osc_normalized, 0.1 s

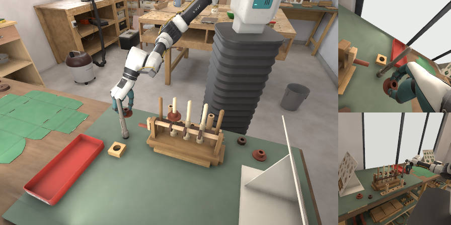R 444 -617 118, 1 0 -100, 78 -63 1, 20, tips 15 28 124, 24 63 126, 6 64 125, -10 41 60, -22 41 54. Base. Camera 1037 -431 607, -76 0 -65, -1 100 1

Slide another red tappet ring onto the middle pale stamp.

[-0.007, 0.099, 0.110, 0.000, 0.000, 0.000, 0.89, -0.003, -0.007, 0.002, 0.004, 0.006, 0.001, 0.001, 0.008, 0.002, 0.000, 0.000, 0.000, 0.000, 0.000, 0.000, 0.000, 0.000, 0.000]
